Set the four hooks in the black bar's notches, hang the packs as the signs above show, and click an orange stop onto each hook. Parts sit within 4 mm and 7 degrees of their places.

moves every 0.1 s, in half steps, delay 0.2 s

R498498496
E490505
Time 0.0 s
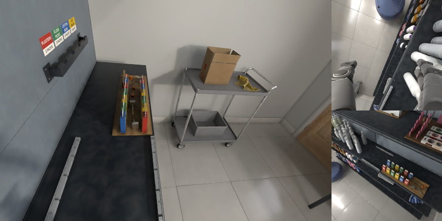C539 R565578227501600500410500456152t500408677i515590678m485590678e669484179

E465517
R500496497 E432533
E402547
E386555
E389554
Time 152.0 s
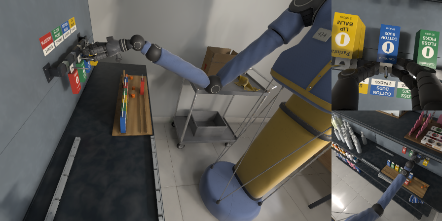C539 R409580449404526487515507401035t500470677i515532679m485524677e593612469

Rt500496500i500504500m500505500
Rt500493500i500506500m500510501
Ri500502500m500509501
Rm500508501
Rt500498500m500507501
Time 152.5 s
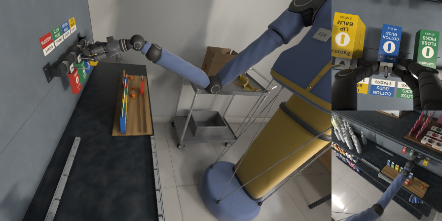C539 R409580449404526487515507401048t500464677i515538678m485531677e593612469

R508496499
R539496504m500505500
R572494508m500501500e548534508
R591492511m500499500e562540506
R595494513e566538507
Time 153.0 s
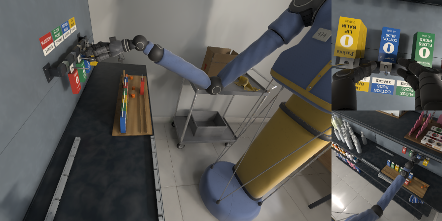C539 R414581450404526487515507401055t500461676i515538678m485539678e595614469

R598506516e573540514
R603518520502500500500m500499500e584542517
R609528523e596544519
R614534526502500502500e605542521
R616538528e611538522
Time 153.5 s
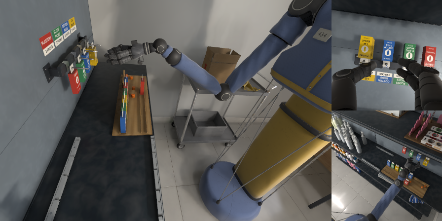C539 R441583455404526487515507401054t500461676i515538678m485538678e616626472

R616536528502500502500e613532524
R614536528e613526524
R614538528e616522526
R614538528502500500500e618516525
R610542529e622510525
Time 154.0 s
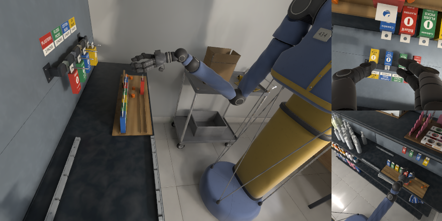C539 R469592463404526488515509401054t500461676i515538678m485538678e646636478

R589558522502500502500e608504519
R563574514e591502512
R528564508e551500504
R502542502e516498499
R493518497e498500500
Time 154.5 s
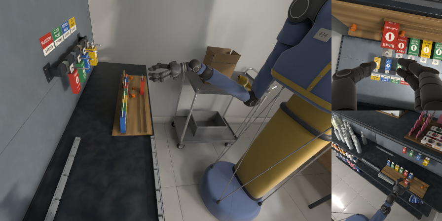C539 R494609470404526488515510402054t500461676i515538678m485538678e677638483

R500506498e496500503
Re498500502
hold
hold
hold
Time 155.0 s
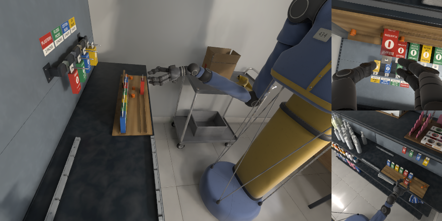C539 R493613470404525488515510402054t500461676i515538678m485538678e679638483

hold
hold
R502498498
hold
R502496498
R502496498
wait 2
R477502494
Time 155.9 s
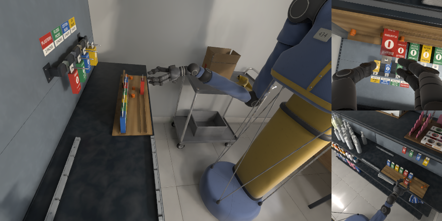C539 R493613470404525489515510402054t500461676i515538678m485538678e679638482

R454510489
R452512490
R466512493e467500495
R483508497e479500497
R493506497e488500500
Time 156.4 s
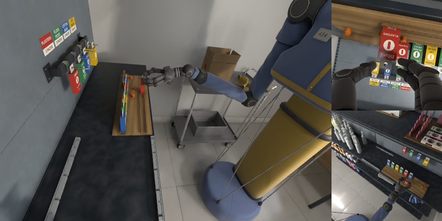C539 R484616468404525488515510402054t500461676i515538678m485538678e672638482

Re490498502
R500496498
hold
hold
Rt500504500i500496500m500495500
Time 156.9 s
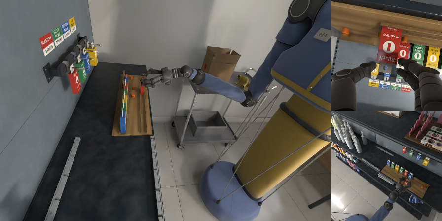C539 R482617468404525488515510402054t500461676i515538678m485538678e669638481

Rt500512500i500488500m500488500
Ri500488500m500488500
Rt500512500i500488500m500488500
Rt500500499i500499499m500500499
Rt500502498i500496498m500501499
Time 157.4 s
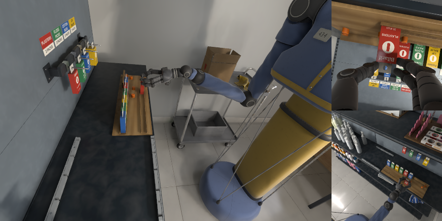C539 R482617468404525488515510402037t500469677i515532679m485527678e669638481

R504494497t500503498i500494498m500502499
R504474497500498500500t500507498i500493498m500498499
R501448496t500506499e477498506
R496412488500500498500e457498497
R490390473e437496488
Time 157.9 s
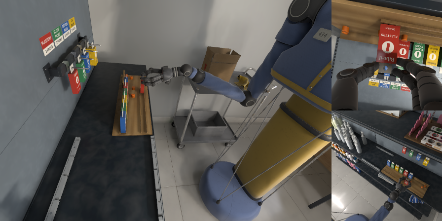C539 R482614468404526488515510402036t500470676i515531678m485526677e669638482

R478392449e424494472
R466406429e419490452
R454432406e423488438
R450456395498500500500e430486430
R447474389e436484429
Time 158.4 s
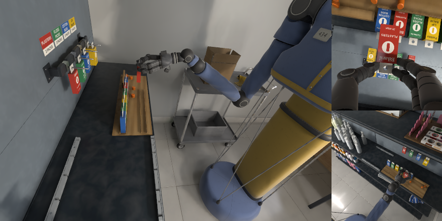C539 R475589456404527488515510402035t500471676i515532678m485525677e652637475

R447480387e436480433
R447484387498500500500e439476435
R447484387e437474435
R445484387498500500500e435470438
R442486394e436466442
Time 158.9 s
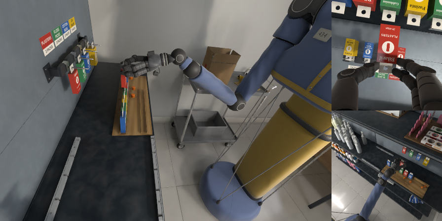C539 R460583426404526487516508402035t500471676i515532678m485525677e635632456

R430488416e429460451
R422492442e427460463
R438494468
R464496490
R486496498
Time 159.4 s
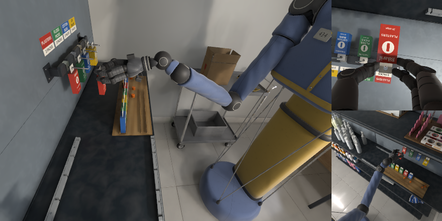C539 R441581403404526487515508401035t500471676i515532678m485525677e617622442

hold
R504496499
hold
hold
R484496499498500500500
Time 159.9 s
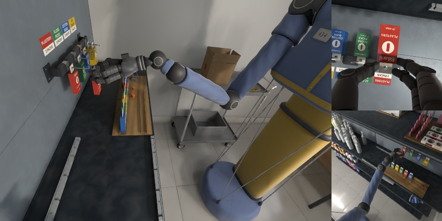C539 R437581402404526487516507401035t500471676i515532678m485525677e612620441

R467494499498502500500
R465496498
R469496495
R465496494e468478491
R458494493e464474488
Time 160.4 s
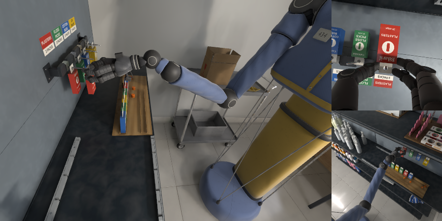C539 R430581402404526488515507401035t500471676i515532678m485525677e608618441

R464496492
R477498494
R489496496
hold
hold
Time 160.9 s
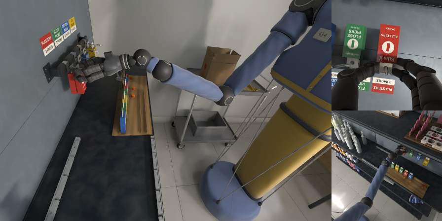C539 R421581401404526488515507401035t500471676i515532678m485525677e600613439

hold
hold
hold
Rt500503499i500494499
Rt500501500i500498500
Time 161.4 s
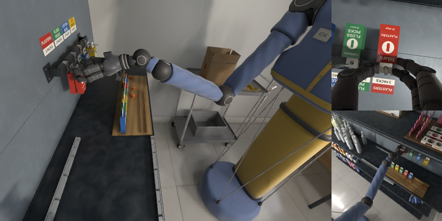C539 R421581401404526488515507401035t500471676i515532678m485525677e600612439

Rt500499500i500501500m500501500
Rt500498500i500502500m500502500
Rt500497500i500503500m500504500
Rt500496500i500504500m500505500
Rt500493500i500506500m500510501
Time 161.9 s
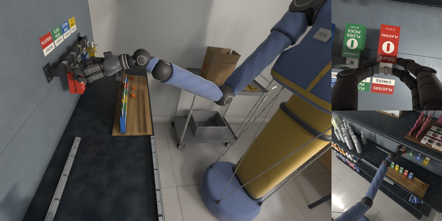C539 R421581401404526488515507401038t500469676i515534679m485526677e600612439

Ri500503499m500509501
hold
Rt500498500
R508496501m500502500
R535494504
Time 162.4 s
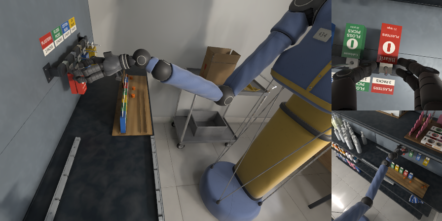C539 R421581401404526488515507401053t500462676i515538678m485536678e600612439

R566494507
R582494507e556534505
R585498502e559534503
R591512489e567534501
R591528475502500502500e573534500
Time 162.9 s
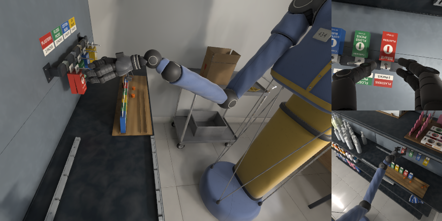C539 R434580403404526487515506401054t500461676i515538678m485537678e608618441

R594540465e578532495
R593542463e568532521
R597542460502500502500e560530543
R595544460e563526528
R595546460502500500500
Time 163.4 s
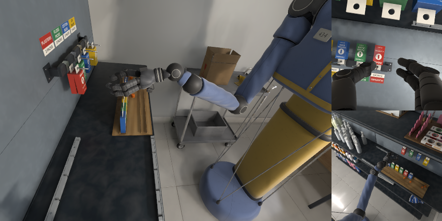C539 R459589395404526487515508401054t500461676i515538678m485537678e629628442

R591548459502500500500e565518514
R569562462504500501500e551514524
R542574471e539512518
R515562481e522506509
R498540490e503502506
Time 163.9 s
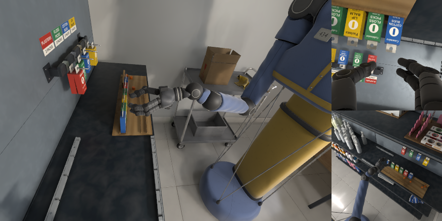C539 R480602387404526488515510402054t500461676i515538678m485537678e647634449

R495518497e494500503
Re496500503
R504496497
R504496497
hold
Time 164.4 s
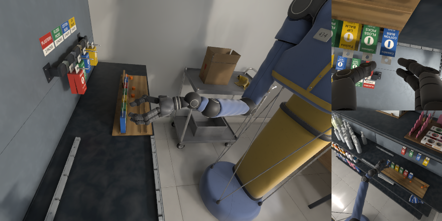C539 R480613384404526488515510402054t500461676i515538678m485537678e650635450

hold
R477504496
R456510491
R456514491
R471512495
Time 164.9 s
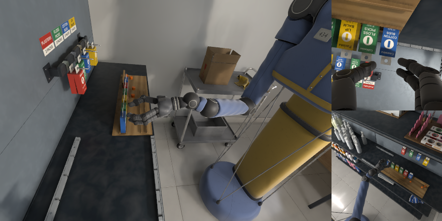C539 R477614384404526488515510402054t500461676i515538678m485537678e648634450

R484508499
R491506497
hold
hold
hold
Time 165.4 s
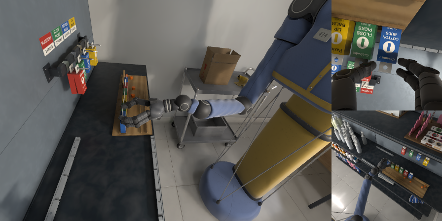C539 R470617383404526488515510402054t500461676i515538678m485537678e642633449

Rt500508500i500492500m500492500
Rt500512500i500489500m500489500
Rt500512500i500489500m500489500
Rm500489500
Rt500501499i500498499m500501500
Rt500503498i500495498m500502499
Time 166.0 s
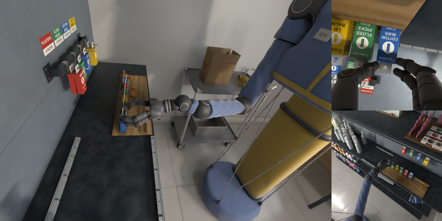C539 R470617383404526488515510402037t500470677i515532679m485527678e642633449

R502486500t500504498m500503499
R502466498502502500500t500507498i500493498m500498499
R502438500t500506499i500493499
R500408502e474488480
R499390506e466486477
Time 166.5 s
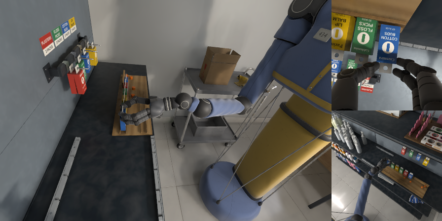C539 R470613383404526489514511402036t500471676i515532678m485526677e641632448

R498382511i500492498e456484477
R492392526e453484487
R482406550
R472432576498500500500
R465464595e471498547
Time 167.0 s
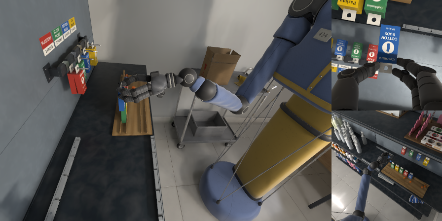C539 R469587386404526489514511402035t500471676i515532678m485525677e632629444

R463484605e482502554
R464494605498500500500e487504555
R464496605e487502555
R462496605e486500551
R462496603498500500500e485498543
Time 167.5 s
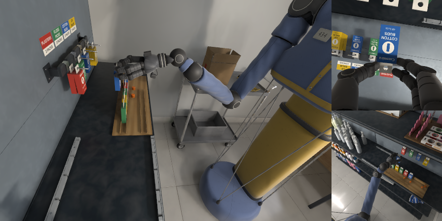C539 R458578414404527488514509401035t500471676i515532678m485525677e624628456

R462496605e482496541
R462496605e480494538
R464500605498500500500e478492536
R453504585e466486530
R433504547e448476515
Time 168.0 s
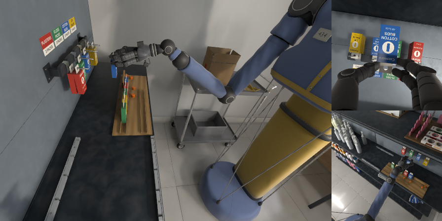C539 R446578443404527488514508401035t500471676i515532678m485525677e620628467

R430504516e442474503
R451500498e457480499
R475496494
R493492495
hold
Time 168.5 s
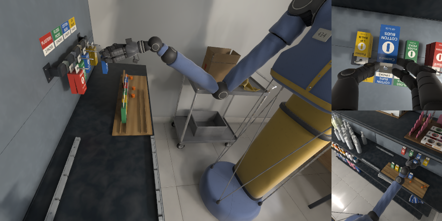C539 R431580453404527488514507401035t500471676i515532678m485525677e610623471

R504496497
hold
hold
hold
hold
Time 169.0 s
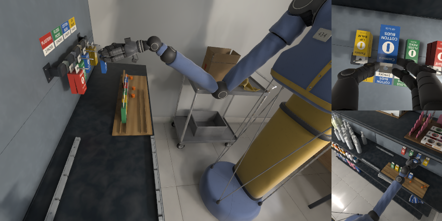C539 R430580453404526488514507401035t500471676i515532678m485525677e608622471

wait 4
R504496499
hold
hold
R504496497
R500496498
R485498496
R471500495500498502500
R468498493
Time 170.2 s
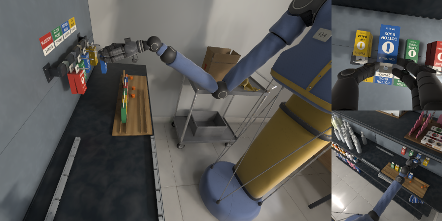C539 R430580452404526488514507401035t500471676i515532678m485525677e608622471

R471496495e472484492
R465496494
R458496491
R462494492
R475496496
